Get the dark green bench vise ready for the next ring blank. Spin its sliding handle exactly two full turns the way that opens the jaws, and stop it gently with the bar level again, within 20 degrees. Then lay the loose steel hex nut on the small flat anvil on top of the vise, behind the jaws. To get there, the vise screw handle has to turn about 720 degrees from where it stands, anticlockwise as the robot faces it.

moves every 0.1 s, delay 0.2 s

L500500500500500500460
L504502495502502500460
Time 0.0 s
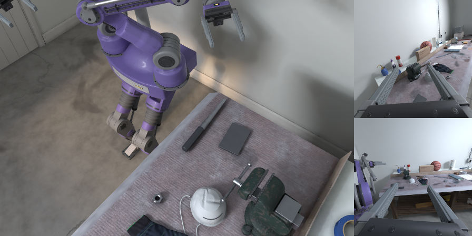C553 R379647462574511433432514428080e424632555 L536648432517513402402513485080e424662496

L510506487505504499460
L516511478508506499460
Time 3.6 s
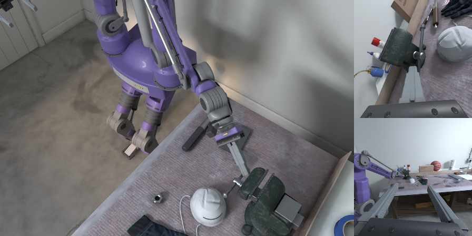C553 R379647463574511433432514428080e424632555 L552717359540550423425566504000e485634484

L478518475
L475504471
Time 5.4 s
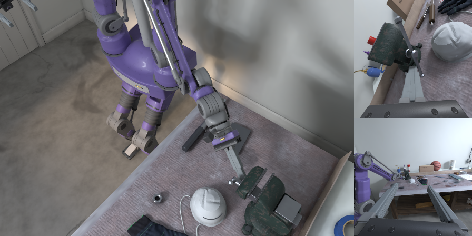C553 R379647463574511433432514428080e424632555 L550723358540550423425566504000e486635480

L475495472
L478482475
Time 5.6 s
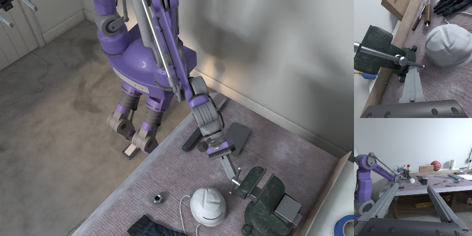C553 R379647462574511433432514428080e424632555 L545727353540550423425566504000e487637475

L485471482
L492463491
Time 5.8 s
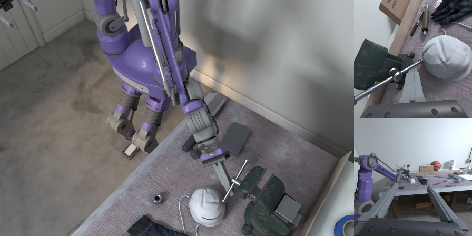C553 R379647462574511433432514428080e424632555 L539724346540550423425566504000e486637473

L501463502
L511466513
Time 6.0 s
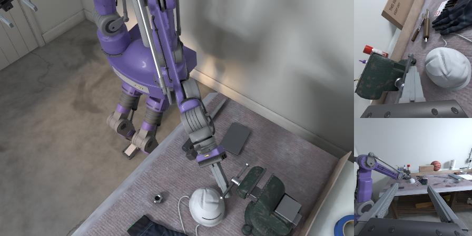C553 R379647462574511433432514428080e424632555 L537718344540551423425566505000e486637474

L519475522
L523487528
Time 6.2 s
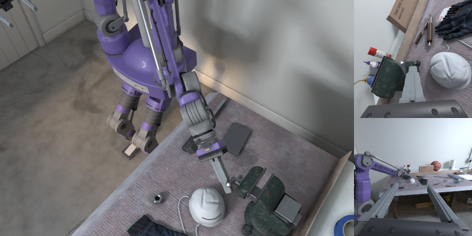C553 R379647462574511433432514428080e424632555 L538710345540551423425566505000e484635479

L522499528
L518508523
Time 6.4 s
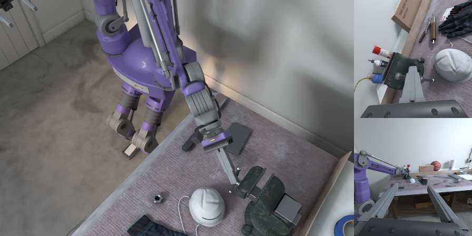C553 R379647462574511433432514428080e424632555 L542706350539551423425566505000e483634485

L513512517
L509512512
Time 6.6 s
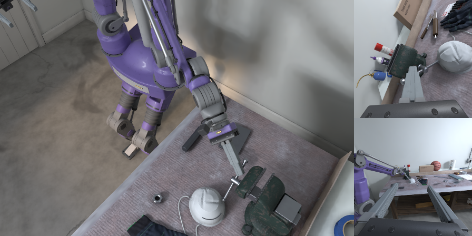C553 R379647462574511433432514428080e424632555 L546706356539550423425566505000e482633488

L506510507
L503507504
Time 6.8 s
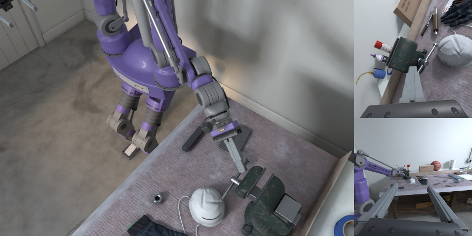C553 R379647462574511433432514428080e424632555 L549709359539550423425566505000e482633489

L499501503
L494494505
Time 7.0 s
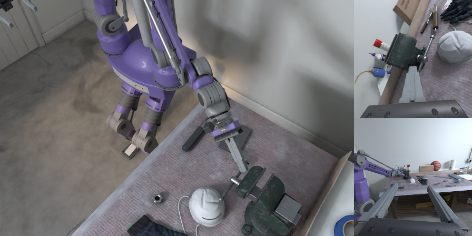C553 R379647462574511433432514428080e424632555 L550711360540550423425566504000e482633488

L484488505
L475484503
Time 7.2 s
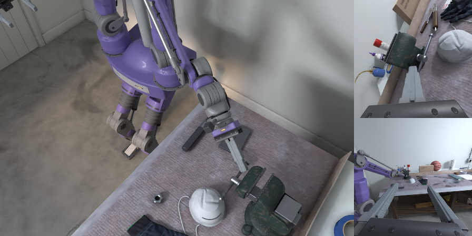C553 R379647462574511433432514428080e424632555 L549710361540550423425566504000e482633488

L479487500
L491495499
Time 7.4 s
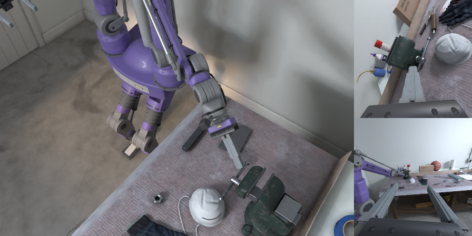C553 R379647463574511433432514428080e424632555 L545707362540550423425566505000e481633492

hold
L500500500
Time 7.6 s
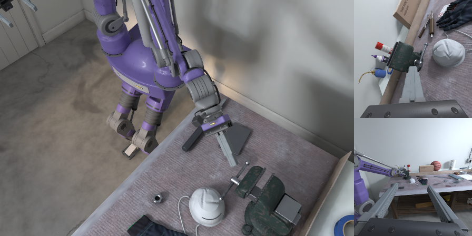C553 R379647463574511433432514428080e424632555 L541705362540550423425566505000e479633496

L500500500500500500540
L491503499501501503540
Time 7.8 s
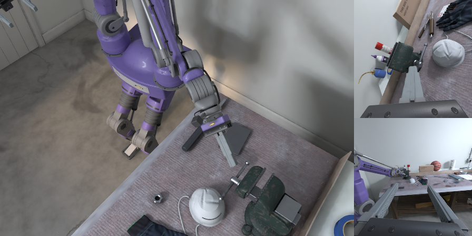C553 R379647462574511433432514428080e424632555 L541705362540550423425566505000e479633496

L477507496503503507540
L467510494505505511540
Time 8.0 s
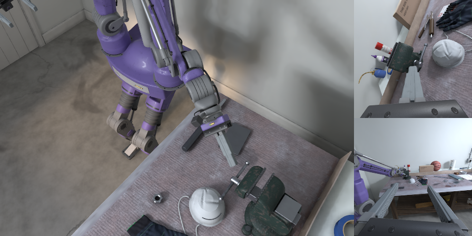C553 R379647463574511433432514428080e424632555 L541705362539551423425566505000e479633496

L462512494506506513537
L460513494506507514500
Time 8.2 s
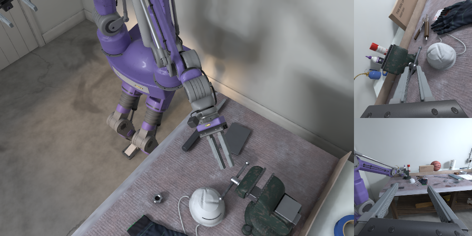C553 R379647462574511433432514428080e424632555 L535707361534555424421560509026e479633496

L459512494506507515500
L460512494506506515500
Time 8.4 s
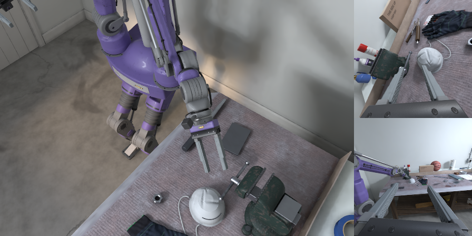C553 R379647462574511433432514428080e424632555 L526710360524562425416552515055e479633496

L460512494507507515500
L460511494507507515500
